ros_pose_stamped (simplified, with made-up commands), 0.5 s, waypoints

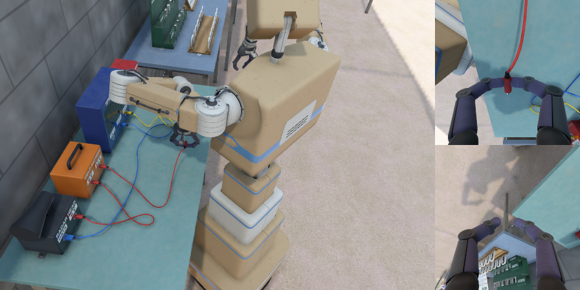R 374 -320 203, 23 -8 -97, 32 95 0, 23, tips 0 -20 146, 0 19 147. L 242 169 81, 7 -9 -99, 78 63 -1, 6, tips 0 12 128, 0 -11 129. Base. Camera -430 806 1037, 44 -55 -71, -73 -68 8
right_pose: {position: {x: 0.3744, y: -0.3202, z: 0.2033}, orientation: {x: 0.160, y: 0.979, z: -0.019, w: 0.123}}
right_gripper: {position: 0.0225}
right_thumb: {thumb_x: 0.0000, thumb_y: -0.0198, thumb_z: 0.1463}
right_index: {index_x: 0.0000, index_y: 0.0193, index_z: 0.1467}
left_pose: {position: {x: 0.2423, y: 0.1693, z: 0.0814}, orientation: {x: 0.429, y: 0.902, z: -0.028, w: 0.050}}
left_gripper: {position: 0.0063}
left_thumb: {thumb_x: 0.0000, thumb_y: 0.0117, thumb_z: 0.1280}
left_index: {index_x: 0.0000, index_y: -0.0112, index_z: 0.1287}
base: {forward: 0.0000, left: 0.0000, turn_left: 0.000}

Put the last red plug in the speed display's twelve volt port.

right_pose: {position: {x: 0.3756, y: -0.3206, z: 0.2025}, orientation: {x: 0.160, y: 0.979, z: -0.019, w: 0.123}}
right_gripper: {position: 0.0227}
right_thumb: {thumb_x: 0.0000, thumb_y: -0.0204, thumb_z: 0.1463}
left_pose: {position: {x: 0.3169, y: 0.2088, z: 0.0843}, orientation: {x: 0.193, y: 0.980, z: -0.015, w: 0.053}}
left_gripper: {position: 0.0000}
left_thumb: {thumb_x: 0.0000, thumb_y: -0.0067, thumb_z: 0.1147}
left_index: {index_x: 0.0000, index_y: 0.0182, index_z: 0.1058}
